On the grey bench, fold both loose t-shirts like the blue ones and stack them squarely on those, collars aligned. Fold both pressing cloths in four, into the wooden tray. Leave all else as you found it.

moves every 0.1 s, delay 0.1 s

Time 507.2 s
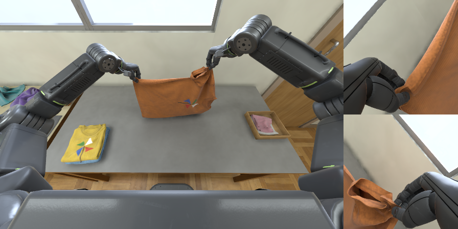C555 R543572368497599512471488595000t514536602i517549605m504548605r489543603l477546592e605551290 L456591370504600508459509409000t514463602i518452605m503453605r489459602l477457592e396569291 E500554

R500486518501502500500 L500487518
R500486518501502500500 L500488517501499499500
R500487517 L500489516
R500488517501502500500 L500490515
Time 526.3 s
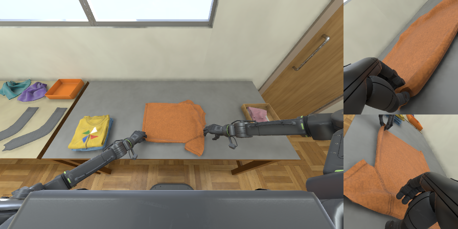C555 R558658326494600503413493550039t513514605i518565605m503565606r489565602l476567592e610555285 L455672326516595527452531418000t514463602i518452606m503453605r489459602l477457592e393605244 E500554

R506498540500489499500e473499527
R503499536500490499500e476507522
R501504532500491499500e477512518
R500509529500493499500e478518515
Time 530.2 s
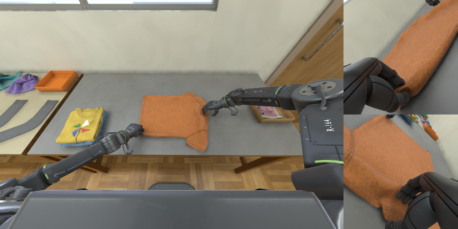C555 R559648355495600501403495526039t513514605i518565605m503565606r489565602l476567592e596556298 L455651325516595527452531418000t514463602i518452606m503453605r489459602l477457592e384594246 E500554

R499511498e499516499
R499510499e498513499
R499508499500500500500t500502500i500498500m500498500r500498500l500499500e499512498
R498505499t500505499r500494500l500494500e499510499
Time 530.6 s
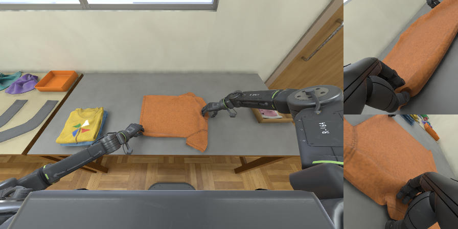C555 R559651355494600502403494525039t513514605i518565605m503565606r489565602l476567592e596560297 L455651325516595527452531418000t514463602i518452606m503453605r489459602l477457592e384594246 E500554

R498502500t500502500m500497500r500497500l500499500e500507498
R497502500t500503500m500499500r500495500l500495500e500507498
R497502500t500508499i499496500m500498499
R497502500t501515497i499494499m500497499l501496500
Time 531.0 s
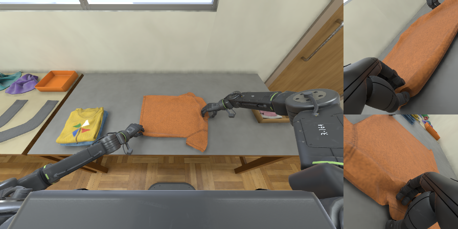C554 R558652355495600501403495525036t513514604i518563605m503563605r489561602l476564592e596562297 L455651326516595527452531418000t514463602i518452606m503453605r489459602l477457592e384594246 E500554

R496502500i500494499m500497499
R496501500501500501500t501516496i500493498m500495499r500498500l500497500
R497500499t501511497i500493499m500495499r500497500l500497500
R497500499501500501500r500496500l500496500
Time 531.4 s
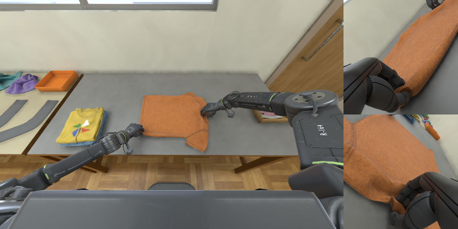C555 R557653356495600501403494525016t514529602i518557604m503559604r489558602l477560592e596563297 L455651325516595527452531418000t514463602i518452606m503453605r489459602l477457592e384594246 E500554

R497499499500500501500t500505500i500495500m500496500r500496500l500496500
R497499499500500501500t500503500i500496500m500497500r500496500
R497499500500500501500t500504499i500496499m500496500r500497500l500497500
R497500500t500505499i500495499m500496500r500496500l500496500
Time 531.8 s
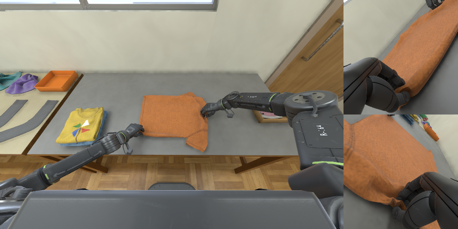C555 R556653356493600502403493525003t514536601i517551604m503554604r489553603l477555592e596563297 L455651325516595527452531418000t514463602i518452606m503453605r489459602l477457592e384594246 E500554

R498500500500500501500
R498499499i500495499m500497500r500497500l500497500
R499499499501500501500t501506498i500494499m500497500r500497500l500497499
R499499499501500501500
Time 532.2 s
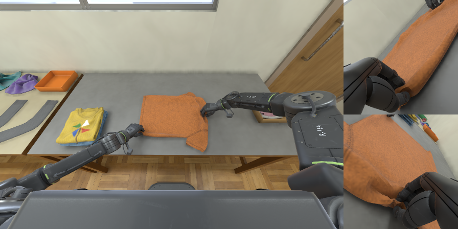C555 R555653356492600502403492525000t513537601i518549604m503550604r489549603l477551592e596564297 L455651325516595527452531418000t514463602i518452606m503453605r489459602l477457592e384594246 E500554

Rt501507497i499494498m500498499r500498500l500498500
R500500499500500501500t501508497i499493498m500497499r500498500l500498500
hold
hold
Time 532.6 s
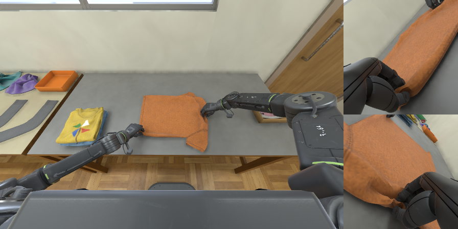C555 R555652356492600502404491525000t513537601i517549604m503548604r489547603l477548592e596564296 L455651325516595527452531418000t514463602i518452606m503453605r489459602l477457592e384594246 E500554

R500499499t501509497r500499499l500499500
R500497499500500501500i500492498
R501493499501500502500m500497499r500499500
R502490499501499504500t501510496r500499500l500499500
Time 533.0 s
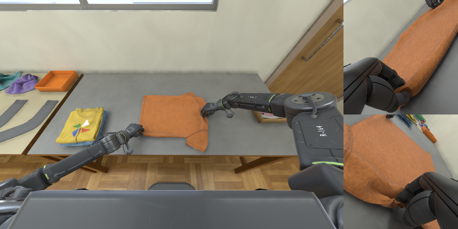C555 R555652356491600502404490525000t513537602i518549605m503548604r489545602l477547592e596564296 L455651325516595527452531418000t514463602i518452605m503453605r489459602l477457592e384594246 E500554

R503488498501499505500i499491497m501496499r500498500
R504488498501499505500l500498500
R505489498502499506500
R506490497502498507500t502511496
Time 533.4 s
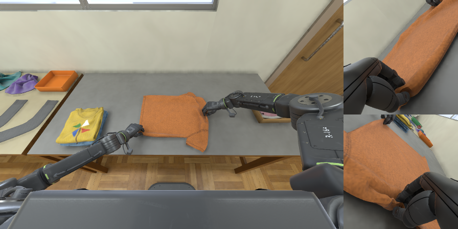C555 R556649356486599503404485524000t513537602i517548605m504547604r489544602l476545592e598564295 L455651325516595527452531418000t514463602i518452606m503453605r489459602l477457592e384594246 E500554

R507492497502498507500
R508495496502498507500
R508498496502498507500t502511495i500490496m500496498r500499500
R509500496501498507500
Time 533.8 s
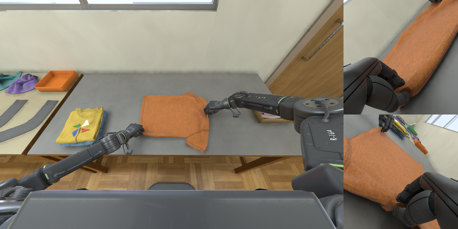C555 R558646355478597505405477521000t513538602i517549605m504547605r489543602l476544592e601565292 L455651325516595527452531418000t514463602i518452606m503453605r489459602l477457592e384594246 E500554

R509502496501498507500m500495498
R509504496501498506500
R509506495501498506500
R508506496501498505500
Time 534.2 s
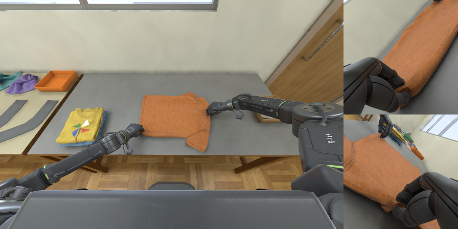C555 R561647354470595506407470518000t513538602i518549605m504547605r489542602l476544592e601568291 L455651325516595527452531418000t514463602i518452605m503453605r489459602l477457592e384594246 E500554

R507506496501499504500
R504504497
hold
hold
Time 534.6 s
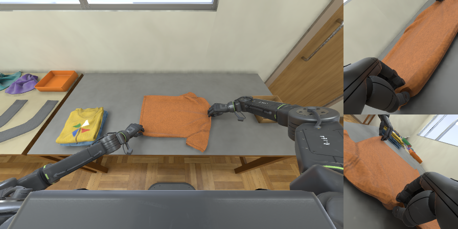C555 R563649353466594507408465517000t513538602i518549605m504547605r489542602l476544592e601572290 L455651325516595527452531418000t514463602i518452606m503453605r489459602l477457592e384594246 E500554

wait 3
R501500499499500497500
R503500499499500493500t501506498i499493498m500498499r500502500l500502500
R503501498498500490500t500496501i499500499m500503500r500507500l500506500
R504500498498500489500t499491502i500502500m500504500r500507500l500507500
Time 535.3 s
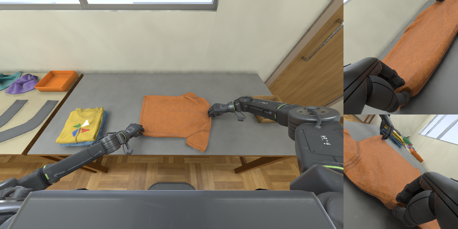C555 R563649353469595506407468517000t513537602i518549605m504547605r489543602l476545592e601571290 L455651325516595527452531418000t514463602i518452605m503453605r489459602l477457592e384594246 E500554

R504501498498500489500t500485502i500507500m500509500r501507500l500511500
R504500498498500489500t500491501i500503500m500503500r500504500l500505500
R504500499498500489500t500491500i500506500m500506500r500508500l500507500
R504500499499500489500t500498500i500502500m500501500r500505500l501502500
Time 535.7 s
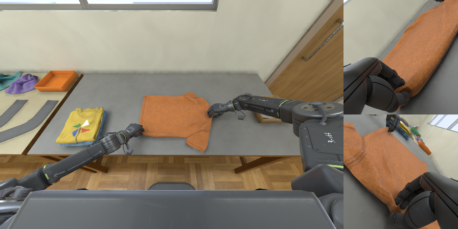C555 R565650352482598503403482518016t513525604i517553605m504554605r490551602l476555592e601566292 L455651325516595527452531418000t514463602i518452606m503453605r489459602l477457592e384594246 E500554

R504500498499499489500t500494500i500507500m500507500r500509500l501507500
R504499498498499490500r500506500
R505499498498500493500
R508499498e502500498
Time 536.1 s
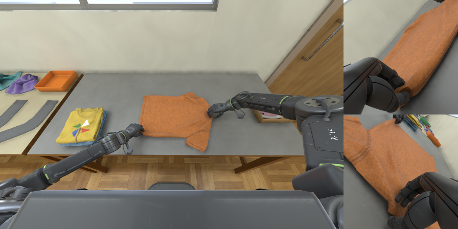C555 R567650352493600502402493518027t513520604i518559605m504559605r490560602l477561592e601563293 L455651325516595527452531418000t514463602i518452606m503453605r489459602l477457592e384594246 E500554

R510499497
R510498497t500498500i500501500r500501500l500501500
R507493497
R503488498t500498500i500502500m500502500r500502500l500503500
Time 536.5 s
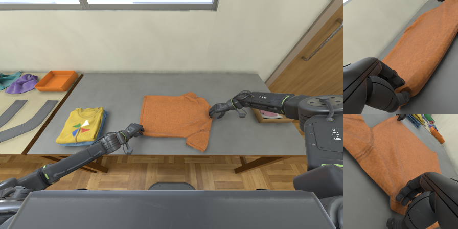C555 R569650352496600500402496518030t513518604i518561605m504561605r490562602l477563592e602562292 L455651325516595527452531418000t514463602i518452606m503453605r489459602l477457592e384594246 E500554

R501482499
R500478499t500497500i500503500m500503500r500502500l500503500
R500479499500501500500t500498500i500502500
R499482498501502500500t500498500r500502500
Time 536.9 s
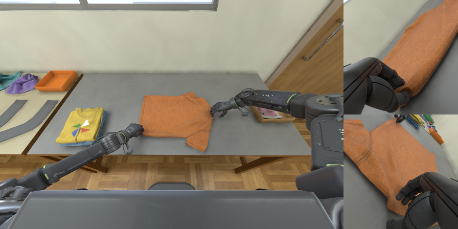C555 R570644351496600501402496518035t512515604i518564605m503564605r489564602l477566592e605558290 L455651325516595527452531418000t514463602i518452606m503453605r489459602l477457592e384594246 E500554

R498487495501506501500
R495491492500509501500t500499500i500501500m500501500l500501500e513495486
R491492487500512502500e515493484
R487494481501513502500t500498500i500501500m500501500r500501500l500501500e516492483
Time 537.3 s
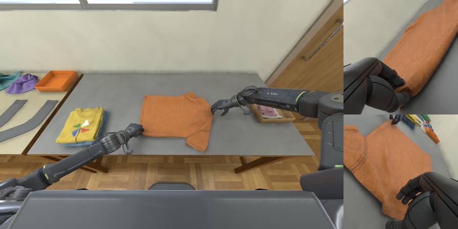C555 R569640350496600501403496525038t512514604i518565605m503565605r489565602l477567592e609555286 L455651325516595527452531418000t514463602i518452605m503453605r489459602l477457592e384594246 E500554

R483494474501513502500t500499500i500501500e518492479
R480495469501514502500t500498500i500501500m500501500r500501500l500501500e518495478
R476495465501514502500i500501500r500501500e518493476
R475495464501514502500i500501500m500502500r500501500l500502500e514490481
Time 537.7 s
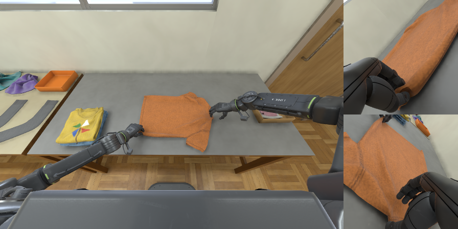C555 R565639343495600503408494538040t512513604i518566605m503565605r489566602l477567592e613553281 L455651325516595527452531418000t514463602i518452606m503453605r489459602l477457592e384594246 E500554

R478496468501512502500i500501500m500501500r500501500e509488489
R482497474500510502500e502487496
R486498478500508502500e498485502
R488499481500507501500e498485503
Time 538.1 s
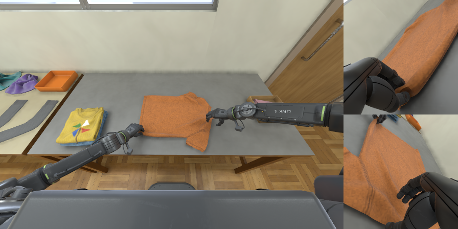C555 R558638334494600505414492551042t512512604i518566605m503567605r489567602l477569592e617549277 L455651326516595527452531418000t514463602i518452606m503453605r489459602l477457592e384594246 E500554

R489498483500505502500e501495499 Le500500501
R492498489e507511489 Le500500500
Re512524481 Le500500500
Re512531478
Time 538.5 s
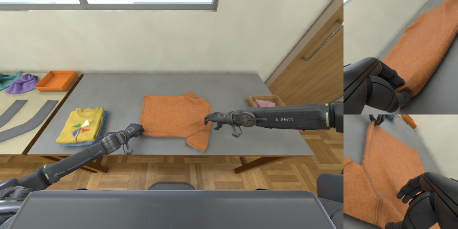C555 R554638328492600506418490556042t512512604i518567605m503567605r489567602l477569592e617547276 L455651326516595527452531418000t514463602i518452606m503453605r489459602l477457592e384594246 E500554

Re510530479
Re508529480
Re506526482
Re504526483
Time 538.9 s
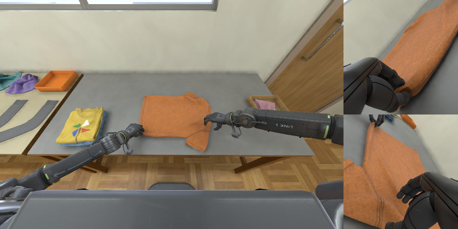C555 R553638328492600505418490557042t512512604i518567605m503567605r489567602l477569592e620556269 L455651326516595527452531418000t514463602i518452606m503453605r489459602l477457592e384594246 E500554

Re502525485
Re501525485
R500499499e500524486
Re499525486
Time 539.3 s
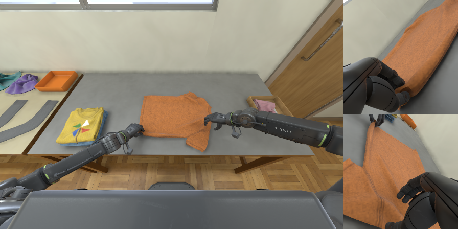C555 R553638328492600505418490557042t512512604i518567605m503567605r489567602l477569592e621565264 L455651326516595527452531418000t514463602i518452606m503453605r489459602l477457592e384594246 E500554

Re498525486
Re496527486
Re495528485
Re493530485
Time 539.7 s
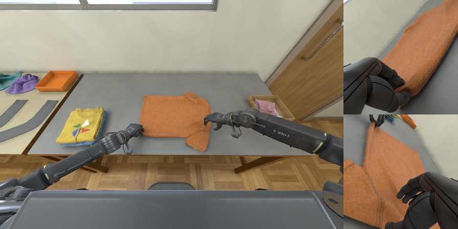C555 R553638328492600505418490557042t512512604i518567605m503567605r489567602l477569592e621573259 L455651326516595527452531418000t514463602i518452606m503453605r489459602l477457592e384594246 E500554

Rt500499500i500501500m500501500r500501500e491533484
R496500492501504500500e493526482
R489500481501509500500e498515480
R483500473500511500500e496520473
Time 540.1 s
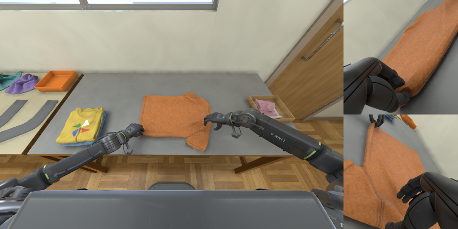C555 R553638327492600506419490557043t512511604i518567605m503567605r489568602l477569592e619582254 L455651326516595527452531418000t514463602i518452606m503453605r489459602l477457592e384594246 E500554

R481500470500512500500e482541462
R484504471499512500500e468557453
R488508473499513499500e459560450
R491512475498513498500e457552453
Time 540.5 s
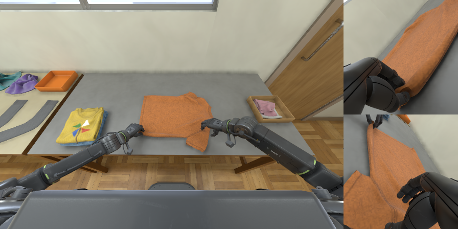C554 R547639318492599506428490568044t512511604i518567605m503568605r489568602l477569592e611598239 L455651326516595527452531418000t514463602i518452606m503453605r489459602l477457592e384594247 E500554

R491514477498512498500e457542458
R491514479498510498500e461532464
R491513480499509498500e465524468
R492512482499508498500e470518472
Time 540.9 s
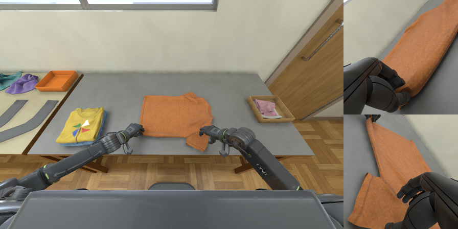C554 R544643310495600505437493578044t512511604i518567605m503568605r489568602l477569592e598610226 L455651326516595527452531418000t514463602i518452606m503453605r489459602l477457592e384594247 E500554

R493511485499507499500e474514476
R495508489e481509484
hold
hold
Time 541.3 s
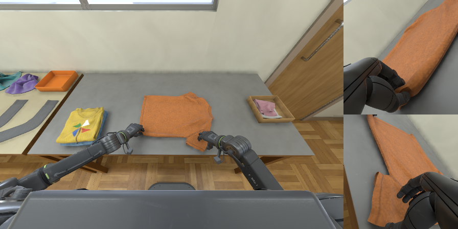C554 R542646306496600505443494582044t512511604i518567605m503568605r489568602l477569592e591614220 L455651326516595527452531418000t514463602i518452606m503453605r489459602l477457592e384594247 E500554

hold
hold
hold
R500494500
R501488500
